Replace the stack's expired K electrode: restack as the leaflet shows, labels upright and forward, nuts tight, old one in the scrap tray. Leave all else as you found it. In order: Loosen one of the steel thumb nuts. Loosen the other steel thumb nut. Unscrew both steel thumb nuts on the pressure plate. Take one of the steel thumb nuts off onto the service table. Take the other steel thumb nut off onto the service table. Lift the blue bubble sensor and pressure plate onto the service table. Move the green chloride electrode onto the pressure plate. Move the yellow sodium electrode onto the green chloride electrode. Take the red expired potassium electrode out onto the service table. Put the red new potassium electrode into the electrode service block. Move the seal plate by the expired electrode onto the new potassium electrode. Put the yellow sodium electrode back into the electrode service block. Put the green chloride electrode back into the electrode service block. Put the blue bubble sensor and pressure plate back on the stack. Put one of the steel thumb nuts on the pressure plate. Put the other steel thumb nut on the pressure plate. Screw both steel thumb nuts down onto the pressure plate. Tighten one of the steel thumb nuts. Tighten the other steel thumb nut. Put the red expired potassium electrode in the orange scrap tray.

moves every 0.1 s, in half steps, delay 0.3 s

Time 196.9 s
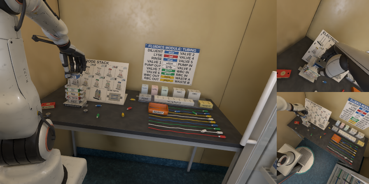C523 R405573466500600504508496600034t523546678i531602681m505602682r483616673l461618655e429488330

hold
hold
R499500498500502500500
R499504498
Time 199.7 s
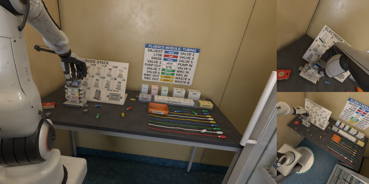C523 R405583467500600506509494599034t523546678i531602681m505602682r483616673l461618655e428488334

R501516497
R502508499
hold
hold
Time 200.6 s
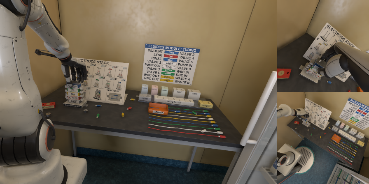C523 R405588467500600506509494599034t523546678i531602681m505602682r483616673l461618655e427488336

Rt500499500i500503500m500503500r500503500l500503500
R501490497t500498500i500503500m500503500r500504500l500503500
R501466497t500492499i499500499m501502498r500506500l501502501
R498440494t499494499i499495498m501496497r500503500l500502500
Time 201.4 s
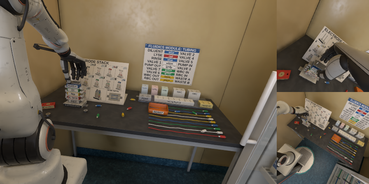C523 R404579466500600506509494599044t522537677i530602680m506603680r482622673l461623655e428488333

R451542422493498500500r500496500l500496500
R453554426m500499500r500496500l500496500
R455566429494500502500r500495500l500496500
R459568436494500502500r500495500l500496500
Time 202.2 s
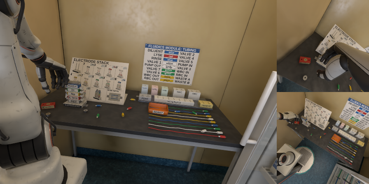C523 R386589438501600502509498600036t522538677i530595678m506595678r482612673l461613655e434489319

R491582486r500496500l500496500
R498562494r500496500l500496500
R501532497r500496500l500496500
Rr500495500l500496500
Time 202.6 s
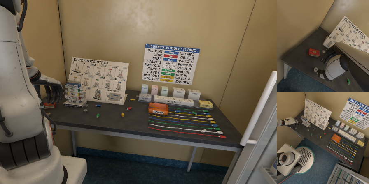C523 R382609431501600500509500600036t522538677i530595678m506595678r482606673l461608655e432488324

Rr500495500l500495500
Rr500496500l500495500
R502500499t499503499i500498500m500497499l500498500
R502512499t499506499i500496500m500494499r500495500l500495500
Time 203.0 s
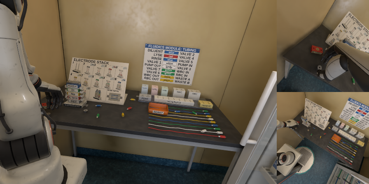C523 R381615431500600500509500600036t522538677i530595678m506595678r482600673l461603655e429488329

R503524498t500505500i500496500m500495500r500495500l500495500
R503528498i500496500m500496500r500495500l500495500
R502522499t500503500i500496500m500496500r500495500l500494500
R502514499t500504500i500496500m500495500r500495500l500494500
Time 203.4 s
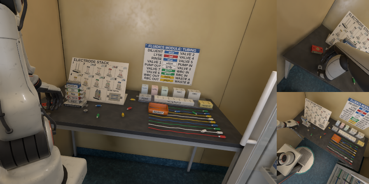C523 R381617431500600500509500600029t521542676i530593678m506591677r482595673l461597655e429488330

Rt500504500i500495500m500496500r500495500l500494500
R502500499500500500500t500504500i500495500m500495500r500495500l500494500
R502498499t500499500i500495500m501500500r500495500l500494500
Rt500503499i500499500m500500499r500494500
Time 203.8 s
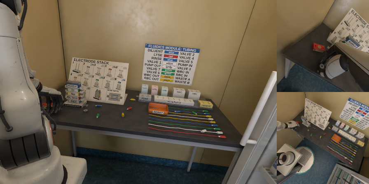C523 R382621430500600500509500600019t522546677i530587678m506586678r482588673l461589655e427488333

Rt500509498i500498499m500499499
Rt501515496i500496498m500497499
Rt501510497
Ri499494498m500495498r500499500
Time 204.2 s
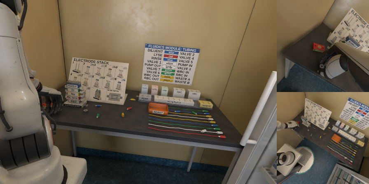C523 R382621430500600500509500600017t521546677i530585678m506585678r482582673l460583655e427488333

Ri499493498
R503496501
R503490501
R502468499
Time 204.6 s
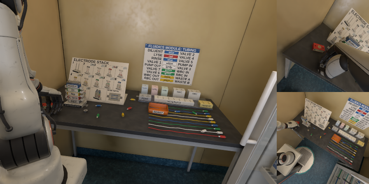C523 R382621430500600500509500600015t522549676i530585678m505585678r482580673l460582655e427488333

R502444499
R503420505t500510497
R506404513
R511400524t500511497i500493498
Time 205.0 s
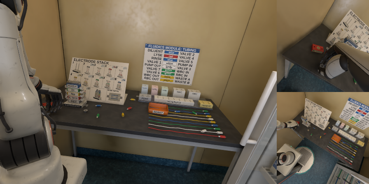C523 R382617431500600500509500600015t522549676i530585678m505584678r482579673l460582655e428488331

R517404534t501513497i500492498m501495499
R523414547t501513496
R528420558
R531434568i499492497m500494497
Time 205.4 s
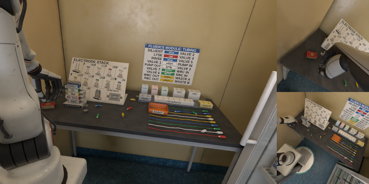C523 R383597434500600500509500600014t522549676i530584678m505584678r482579673l460582655e434488322

R534440576
R537448581
R537454581
R538462578
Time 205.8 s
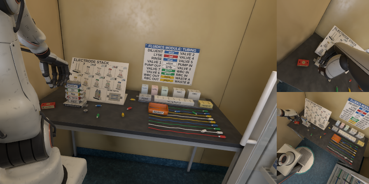C523 R389581447500600499508501600014t522549676i530584678m506584678r482579673l460582655e432488323

R535474570
R523504547
R512530523
R506526506
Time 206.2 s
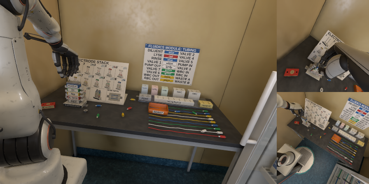C523 R396572465500600498508502600014t522549676i530584678m505584678r482579673l460582655e428488333

R502508499
hold
Rt500508498i499495498m501496498
R501500497502500499500
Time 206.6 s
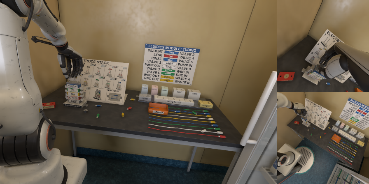C523 R399576470500600498508502600014t522549676i530584678m505584678r482579673l460582655e426488340

R502502496m500496499
R502502496
R502504496
R501506497
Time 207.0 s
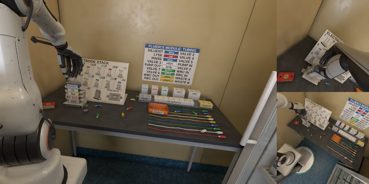C523 R398577470500600499508501600015t522548676i530584678m506584678r482579673l460582655e426488339

R501508497
R502508499
R502508499
R501508497t501510497m501496498
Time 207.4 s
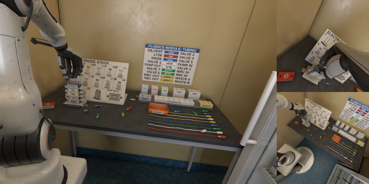C523 R398578469500600500509500600015t522548676i529584678m505584678r482579673l460582655e426488339

R501506497
hold
R502502499
hold
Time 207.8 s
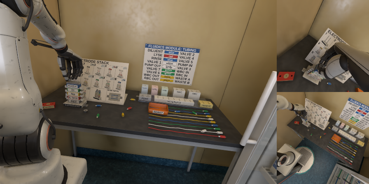C523 R398580469500600500509500600014t522549676i529584678m506584678r482579673l460582655e426488340

hold
hold
R501498497t500505499i500497499m500498499
Rt500499500i500499500m500499500
Ri500501500m500501500r500501500l500501500
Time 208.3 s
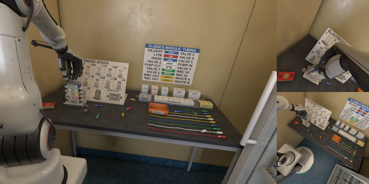C523 R398581470500600500509500600014t522549676i529585678m506584678r482579673l460582655e426488340

Rt500499500i500502500m500502500r500502500l500502500
R501496497t500498500i500502500m500502500r500503500l500503500
R502490496t500497500i500503500m500503500r500504500l500504500
R507468493t500492500i500508500m500509500r500512500l500510500
R518448487t500493500i500507500m500509499r500512500l501511500
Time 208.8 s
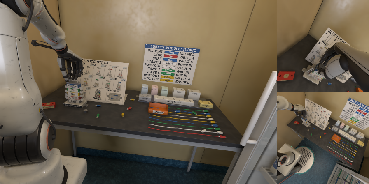C523 R398581469500600500509500600019t521547676i530587678m505587678r482581673l460584655e426488340

R542460469t500495500m500505500r500510500l500510500
R568488450l500505500
R582514439
R582528436
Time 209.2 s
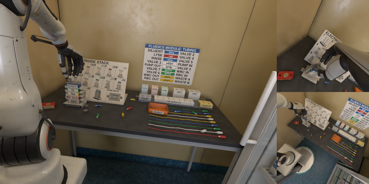C523 R401573468500600500508500600034t521539676i530594678m505596678r482593673l461595655e427488337

R577550439
R568568447
R553588460
R537598472
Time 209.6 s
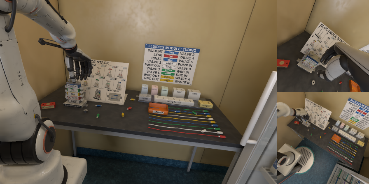C523 R417577455499600500508500600036t521538676i530595678m505595678r482596673l461598655e430488323

R521608484
R510606494
R503592498
R500570500
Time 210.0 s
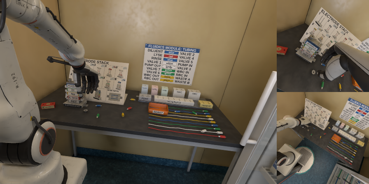C523 R427597447499600500508500600036t521538676i530595678m505595678r482596673l461598655e429488319

R499536498
R501510497
hold
hold
